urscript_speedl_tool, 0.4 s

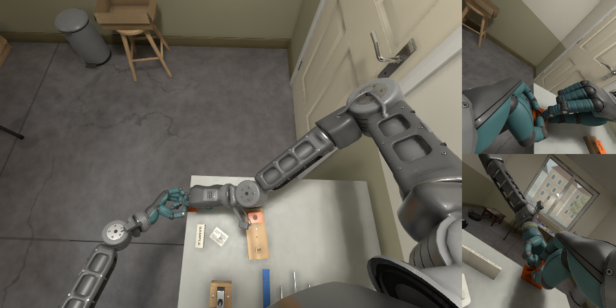R -124 702 98, -45 90 1, -89 -45 3, 1, tips 16 37 122, 16 60 125, 7 45 62, -10 43 56. L -140 719 102, 95 30 -3, 5 -25 -97, 6, tips 17 -31 107, 18 -61 108, 6 -43 74, -10 -40 66. Base. Camera 730, 0 93 36, 100 0 0

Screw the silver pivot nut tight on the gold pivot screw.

speedl(in_tool([-0.001, -0.001, 0.000, 0.00, 0.00, 0.00]), a=5) # right
rq_move(255) # right
set_thumb([0.000, 0.000, 0.000]) # right
set_index([0.000, 0.000, 0.000]) # right
set_middle([0.000, 0.000, 0.000]) # right
set_ring([0.000, 0.000, 0.000]) # right
speedl(in_tool([-0.001, 0.000, -0.002, 0.04, 0.00, -0.01]), a=5) # left
rq_move(254) # left
set_thumb([0.002, -0.023, -0.011]) # left
set_index([0.004, 0.019, -0.009]) # left
set_middle([0.000, 0.001, -0.008]) # left
set_ring([0.000, 0.000, -0.008]) # left
set_base([0.000, 0.000, 0.000])
